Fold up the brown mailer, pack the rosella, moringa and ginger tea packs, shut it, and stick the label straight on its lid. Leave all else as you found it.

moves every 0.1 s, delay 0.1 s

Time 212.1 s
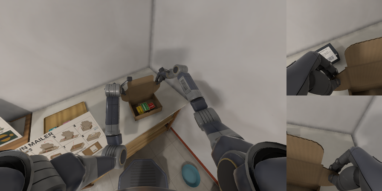C551 R529636390465593494484500599000t514539624i524550626m508552625r490543556l478542551e574607296 L465636362528593522560500420000t516460623i521448625m504448624r488449622l472450609e467630263

R499500489498517505500t506532483m497484490 L507500493502482496500
R498500488498517506500 L508501493503483494500
R496501488497516507500 L510501493503483493500
R494501487496516507500t508531484m498482490e498510490 L511502493503483492500
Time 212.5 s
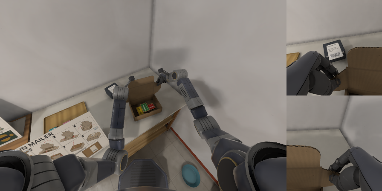C551 R530636386457590503510501600000t513540623i524549625m507554625r490543556l478542551e575614289 L467636359527591533579498439000t516460623i521448625m504449624r488450621l472450609e468630259

R493502487495516507500 L513502495503484492500
R491502486495515508500 L514502495503485491500i498519490m500506497r500501499
R489503486495515508500 L515503496503485491500
R487504486494515508500 L517503497502485491500t501472486i498519491m501505498e513494499
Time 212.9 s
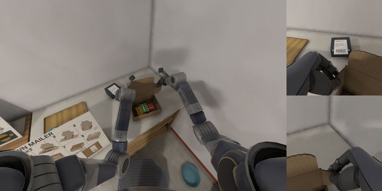C551 R529636382450586510533509594000t512540623i524549625m506554625r490543556l478542551e573619284 L470636357527586544592491461000t517460623i522445626m504449624r488454620l472450609e470630257

R485504485494515508500t510531484 L519504497502486491500e515493500
R483505484495515508500 L522504497502486491500e513494501
R484508481498513507500i493480490m499484492 L524507495504488493500t500471485m500507497e509498498
R485512477502510507500t505532484i494480491m499485492 L527510492506491496500e503502491
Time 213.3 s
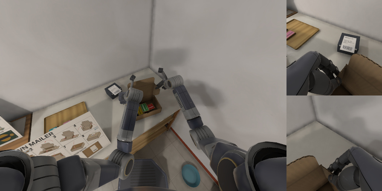C551 R528637378445581519555518581000t515539624i525553627m506552625r490543556l478542551e570623280 L475637356523581554597482486000t520459623i524442626m505447625r488453620l472450609e475629257

R488517474506505506500 L528515488508495500500
R491521475509500505500 L526519486510501503500
R493525477511496504500 L523522485511506506500
R495527480512494504500 L519524486511507507500
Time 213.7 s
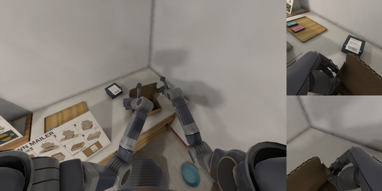C550 R529641371443573537563511577000t516539624i523555627m506553625r490543556l478542551e566631266 L480642350511574567599489496000t522456623i525438628m503447626r488453620l472450609e472631251

R496530484512493503500 L516526488511508508500
R497531487512493503500 L513526489510508508500
R498531489512493502500 L509526490510508509500
R499529490512494501500 L506525491509507509500
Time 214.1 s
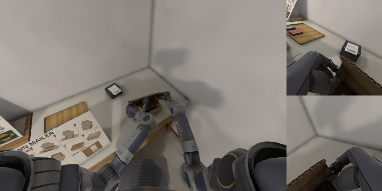C550 R532649365438561549559494581000t517539624i523557627m506553625r490543556l478542551e557637244 L482650344504562579599505491000t522456622i525438628m503448625r488453620l472450609e461635243

R500526493510496500500 L504522493507506507500
R499518497505497500500 L504514497504504504500
Rt500532483i495476489m499486492 Li494524490m501508495
hold
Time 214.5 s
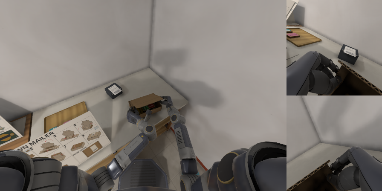C550 R534655363436552557557482580000t519539624i523556627m506551624r490543556l478542551e550637235 L483656341501553585598516488000t521457623i526440627m503448625r488453620l472450609e455636240

L503502502498503499500
Rt497532483m500490494
R494504498 Lt498473485m501506497
Rt494528487i492478491m500493496 Lt498481492i493517494m501504498
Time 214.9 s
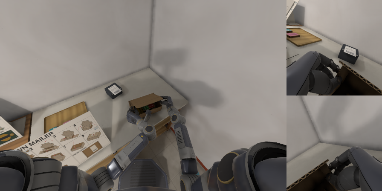C550 R534656363437553557558483580000t522538624i527556627m507550624r490543556l478542551e550637235 L483656340502554584598516488000t522458623i528440627m504449624r488453620l472450609e454636240

Rt492523490i493482493m497496498 Lt499495498i498503499m500501499
Rt491518493i494484494m498498500 L504501501t500501500i501499500m500499500r500499500l500499500
Rt491515495i495485495m499500501 Lt500502500i502498500m500498500r500497500l500497500
Rt492512496i496486496 Lt500503500i502498500m500496500r500496500l500496500
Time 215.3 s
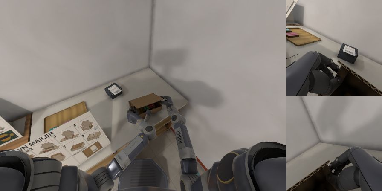C550 R534656363437553557557483580000t520538624i526557627m506550624r490543556l478542551e550637235 L483656341502554584598516487000t523459623i527438627m504448624r488453619l472450609e454636240

Rt492511496m500501500 Lt499505500i500496499m499493500r500492501l500493500
Rt493510496i496487496 Lt495512500i497493498m500488500r500490501l500485500
R495504498t495510497i497490497m500498499 Lt494510501i494494498m500490501r500490501
Rt495510497m500498499 Lt495507501i493498498r499489501l500490500
